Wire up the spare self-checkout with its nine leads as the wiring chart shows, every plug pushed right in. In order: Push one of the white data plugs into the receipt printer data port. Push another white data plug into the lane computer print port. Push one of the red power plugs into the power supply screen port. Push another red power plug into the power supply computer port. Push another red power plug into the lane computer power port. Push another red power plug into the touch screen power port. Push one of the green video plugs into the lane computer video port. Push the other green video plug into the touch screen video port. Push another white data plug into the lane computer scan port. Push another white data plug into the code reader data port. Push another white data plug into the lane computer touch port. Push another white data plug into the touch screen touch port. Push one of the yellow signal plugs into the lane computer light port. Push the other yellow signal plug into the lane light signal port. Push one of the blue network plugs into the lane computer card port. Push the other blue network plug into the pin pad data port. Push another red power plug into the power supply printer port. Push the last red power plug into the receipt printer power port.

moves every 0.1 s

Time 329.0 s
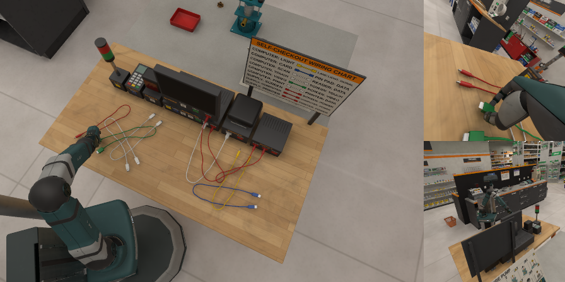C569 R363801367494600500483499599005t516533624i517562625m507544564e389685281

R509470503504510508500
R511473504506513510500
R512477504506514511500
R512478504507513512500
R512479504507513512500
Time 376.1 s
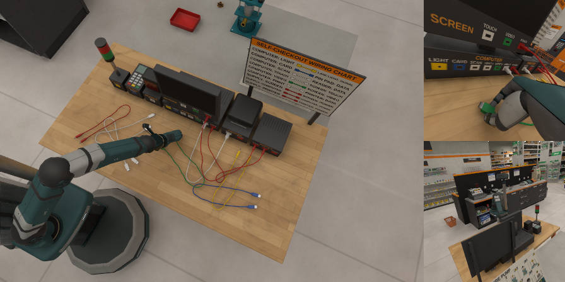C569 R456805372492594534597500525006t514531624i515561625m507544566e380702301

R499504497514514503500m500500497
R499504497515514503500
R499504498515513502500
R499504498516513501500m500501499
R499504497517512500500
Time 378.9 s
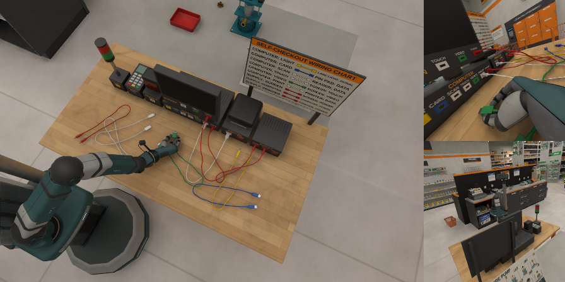C569 R455806371518545587598500480009t516529624i516562625m507545563e385708304

Rt501519494i503482493m500499507
Rt502527490i505474489m500500503
Ri504475489m500500497
Rt501523492i504478491
Rt502525490i505476489m500500497
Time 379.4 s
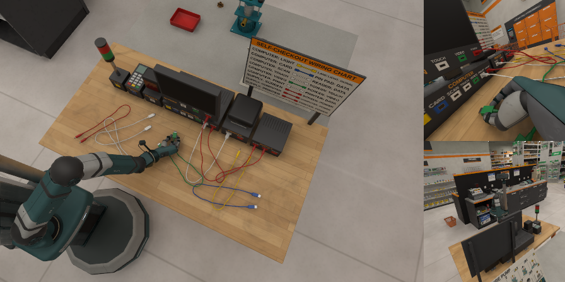C569 R455806371518545587598500480005t516531624i516560624m507544567e385708304

Rm500500497
hold
R500497500m500501498
R500490500
R504481499501501500500
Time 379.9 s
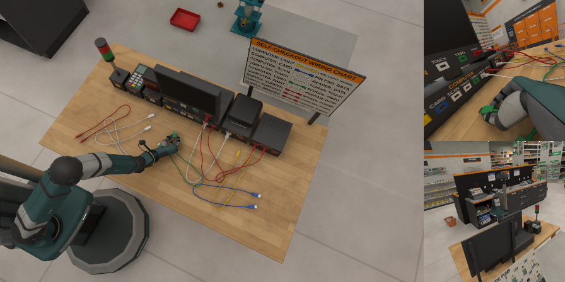C569 R455805371518546587598500480006t516532623i516560624m507545564e384707303

R511473498503502499500
R520473496505504499500
R528478495507505498500
R528486494507505498500
R522491495506504498500
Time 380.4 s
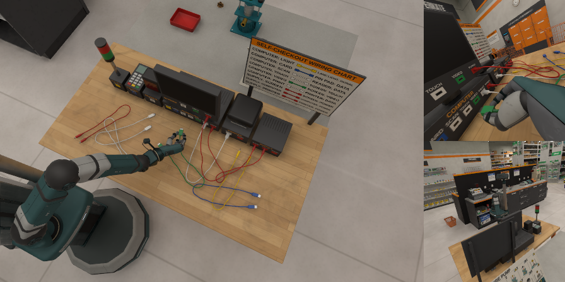C569 R466794370524537590597500474006t516532623i516560624m507545564e384704300

R513494497
R506497498
R502499498501501500500
hold
hold
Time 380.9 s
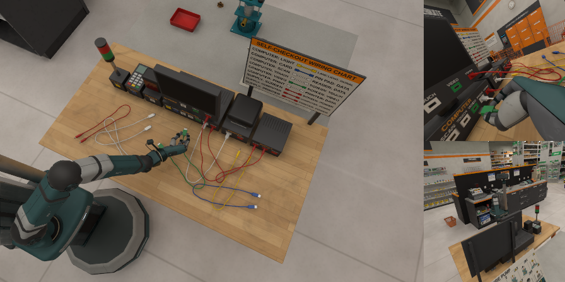C569 R469792369527534590596500472006t516532623i516560624m507545564e386705299

B497500500
B487500500
B474500500
B460500500
B449500500
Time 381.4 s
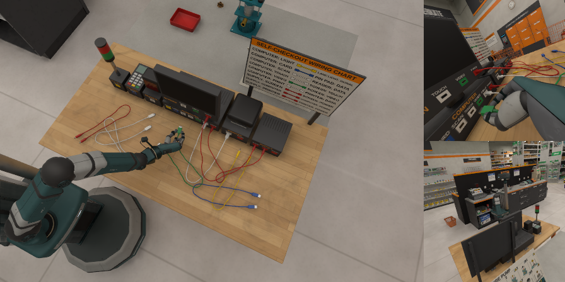C569 R461792373527534590596500472006t516532623i516560624m507545564e377705303

B441500500
B436500500
B434500500
B436500499
B442500500
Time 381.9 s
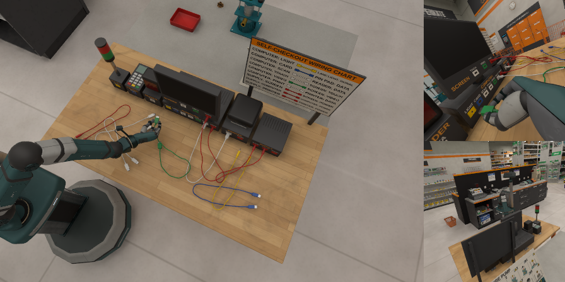C569 R432792386527534590596500472006t516532623i516560624m507545564e348705317

B451500500
B462500500
B475500500
B489500500
R501500500
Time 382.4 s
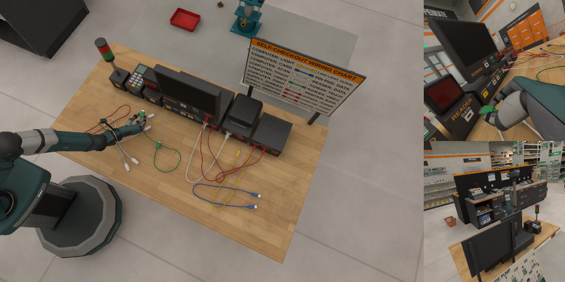C569 R416792394527534590596500472006t516532623i516560624m507545564e332705324

hold
hold
hold
hold
hold
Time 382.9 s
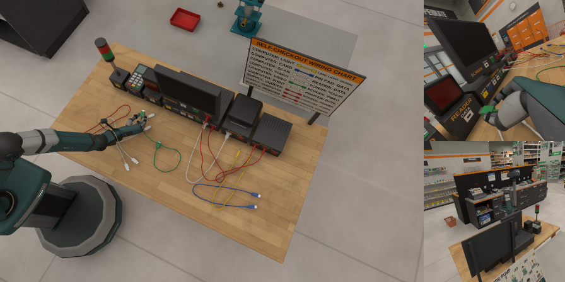C569 R416792394527534590596500472006t516532623i516560624m507545564e333705324

hold
R507500497500501500500
R515500494500502500500
R526500490500504500500
R535500487500505500500
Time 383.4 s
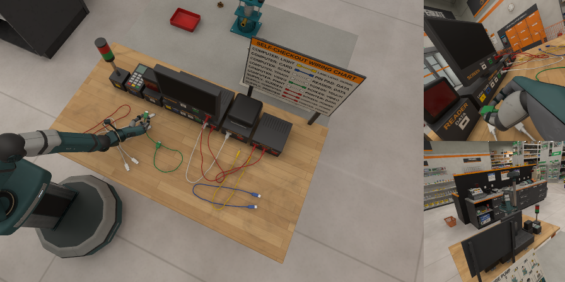C569 R422792392529534590595500469006t516532623i516560624m507545564e335707323

R542500484500506500500
R545500483500506500500
R544500483500506500500
R540500484499505500500
R531500486499504500500
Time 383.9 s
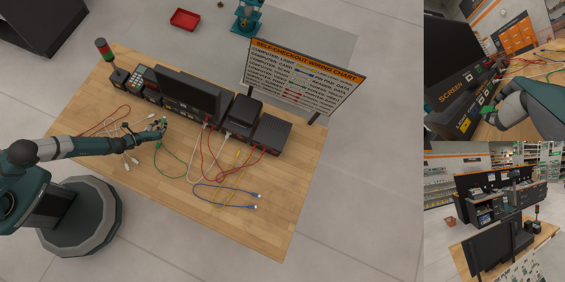C569 R444792384537534586592500460006t516532623i516560624m507545564e343715320

R521499490
R510500494
hold
hold
hold
hold
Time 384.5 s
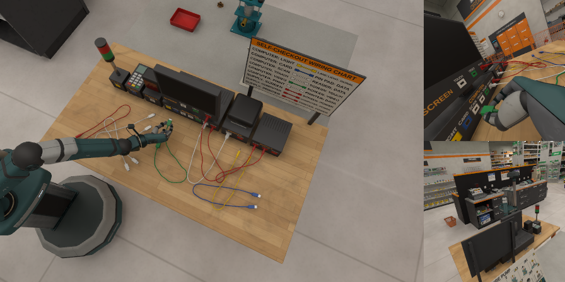C569 R450792382539535585591500458006t516532623i516560624m507545564e345717319

hold
B504500500
B515500499
R501500499501500500500 B528500499
B533500499
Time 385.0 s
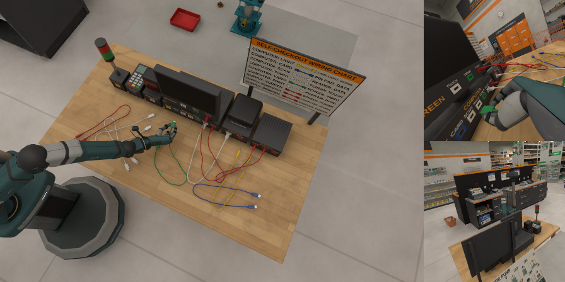C569 R457792378540534585591500458006t516532623i516560624m507545564e350717317

R501501499500500500500 B526500499
hold
hold
hold
hold
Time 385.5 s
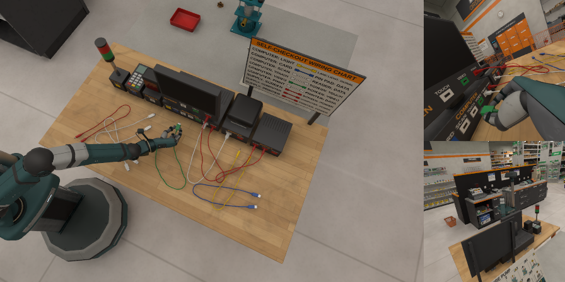C569 R461792376540534585591500458006t516532623i516560624m507545564e356717314

hold
hold
R506500497498500501500
R515500494496501502500
R525501491494501503500
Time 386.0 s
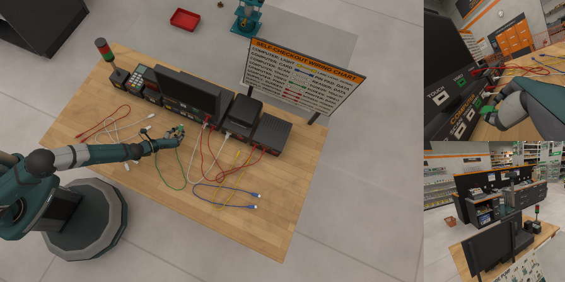C569 R465792375540538584590500457006t516532623i516560624m507545564e356718313

R531502490493501504500t501525490m500500499
R532503495493501504500
R528506501494500503500
R521508509496499501500
R515509514
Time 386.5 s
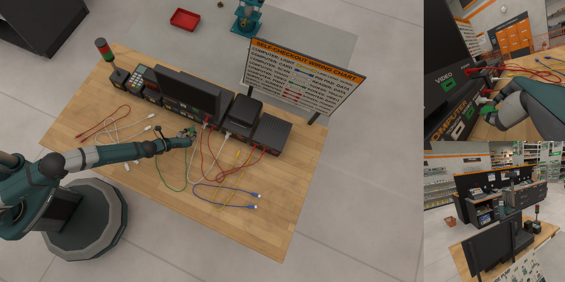C569 R478796376537548579590500457006t516532623i516560624m507545563e362728313

R510509516500499500500
R507507513500499500500
R504504507
hold
hold
hold
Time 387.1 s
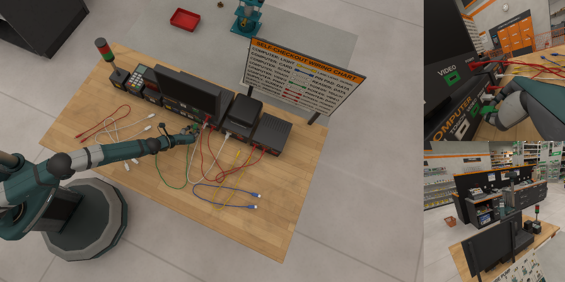C569 R481798380536548580591500459006t516532623i516560624m507545563e363736316

R500499500
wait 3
R501499502501500500500t502529488i505472487
R501498504t503529487
R501498505501500500500i505472486
R501498504501500500500t504529487
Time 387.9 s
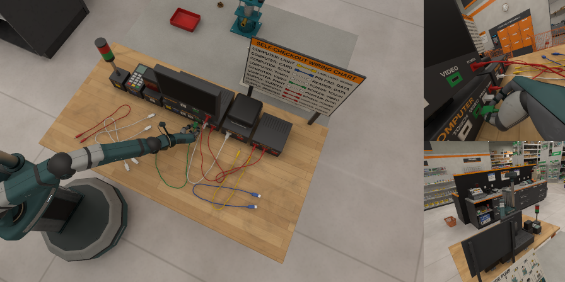C569 R481798382536547580591501459005t515532623i517560625m507545563e364737316

R501498503501500500500
R501499503
R501501502
R501501501
R502501500
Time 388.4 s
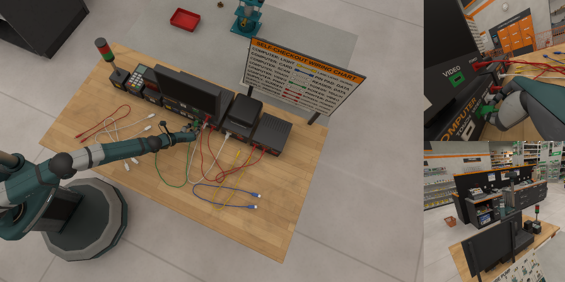C569 R482798383536546581591501459005t515532623i517561625m507545563e364739317

R502501500
hold
R501501501
R502501501t505529488i504471486
R502501502
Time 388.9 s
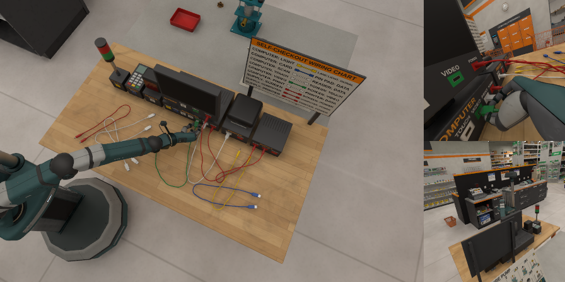C569 R483798383536546581591501459005t514532623i517560625m507545563e364740317

R502500501
hold
R499499500t506529487
R498499501
R498499502
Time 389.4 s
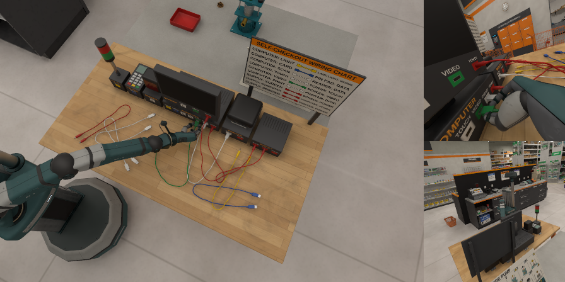C569 R483798383536546581591501459005t516532623i516560625m507545563e364740317

R498500503
R500500502500500500500
R501500502
R502500503
R501501504
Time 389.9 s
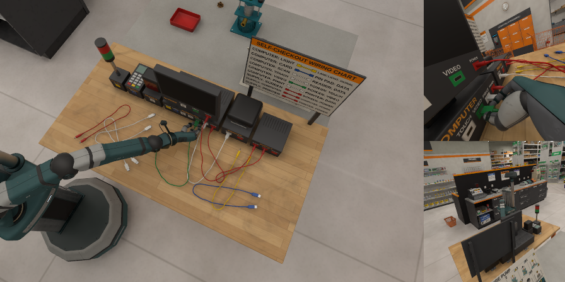C569 R483798384536546581591501459005t517532623i516560625m507545563e364741317

hold
R501500503
hold
R501500503
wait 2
Rt506537481i508464480
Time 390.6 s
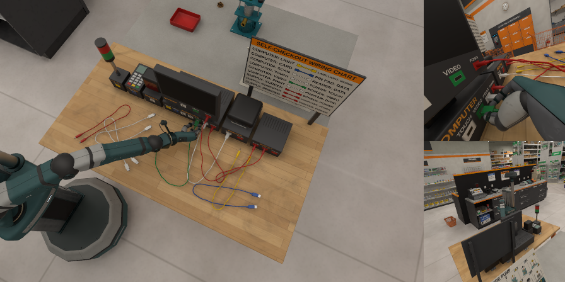C569 R483798384536546581591501459005t516532623i516560625m507545563e364741317

R500500503t506539479i508463478
R500500504i508462478
hold
R499501504500499500500
R499501505
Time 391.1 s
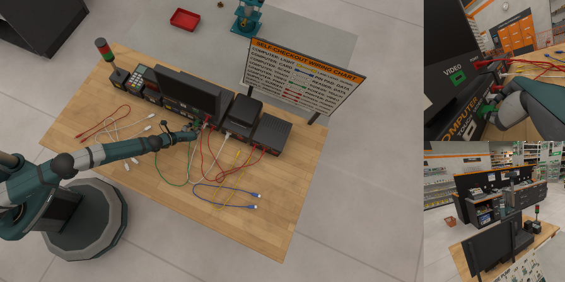C569 R482798384536546581591501459004t516533623i516561625m507545563e364741317

R500501506
R500501507
R500501508
R501501509
R501501509
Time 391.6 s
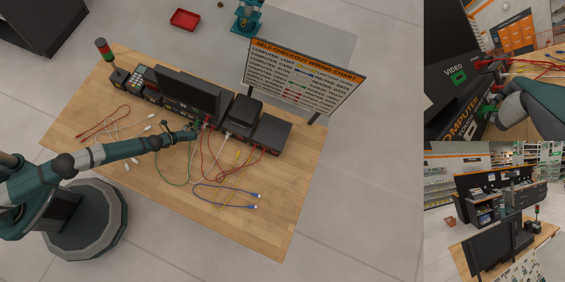C569 R483798385536546581591501459004t516533623i516561625m507545563e364742317

R501502510
R501502510500499500500
Ri509461477
hold
R500502507
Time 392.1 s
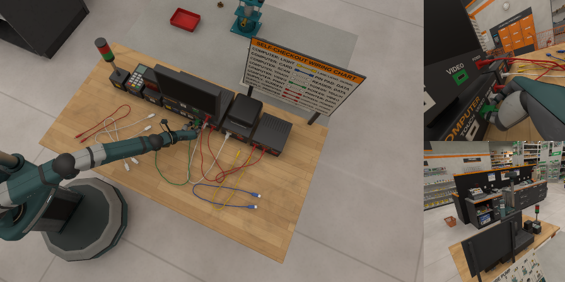C569 R483798386535546581591501460004t516533623i515561625m507545563e364743318

hold
hold
R500501504t503521492i504478491
R499500502500500500500t499500500i500499500
Rt500498500i500502500
Rt500496500i500504500
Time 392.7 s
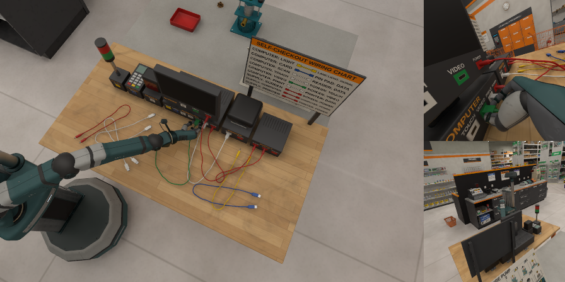C569 R483798386535546581592501460008t515531623i515564625m507545563e364742318

R500501502t500496500i500503500
R500500499t500497500
R499495496i500501500
R498489494t500498501m500499505
R495486489500501500500t500498501i500501500m500499506
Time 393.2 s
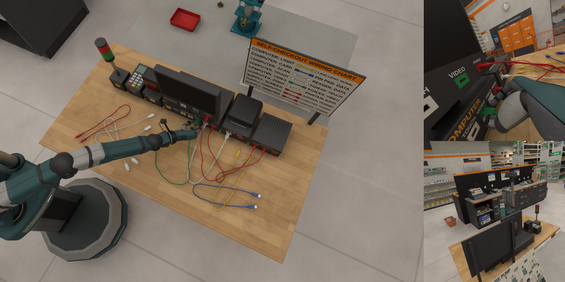C569 R482795385536546581591501459013t515527624i515567625m507544565e364740317

R492487484t500498501m499500507
R492491483500501500500i500501500m499500502
R492494487500501500500m500500502
R495497494m500500502
R498498498m500501503
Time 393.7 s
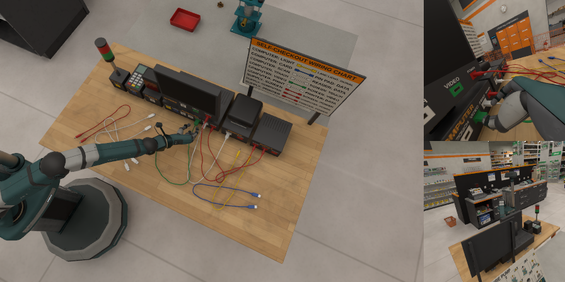C569 R479792378537546580590501457015t515526624i515568625m506544570e362729314

Rm500500502
Rm500500502
R500499499t500497500i500502500m500500502
R497494495
R493488488500501500500t500498500m500500502
R482483480498501501500
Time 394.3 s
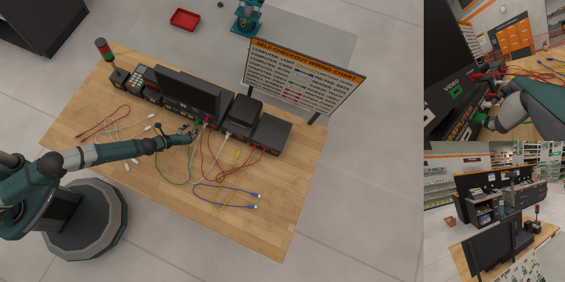C569 R478790376538546580590501457018t515523624i515570625m506544573e361726313

R471484474496500502500
R461488472494499503500
R456495473492499503500
R453501474492498504500
R453506475492498504500
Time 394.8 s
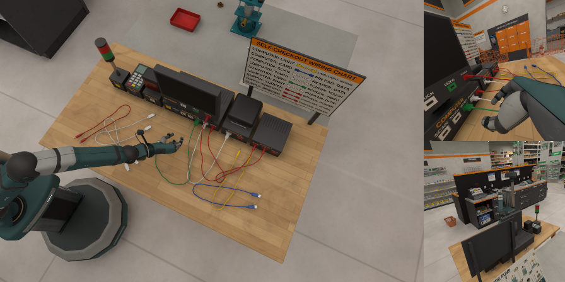C569 R459785362535556575590500457018t515523624i515570625m507544574e350704306

R453512475492497504500
R454516475492497504500
R457519477492498504500
R462518479493498503500
R470515484495498503500
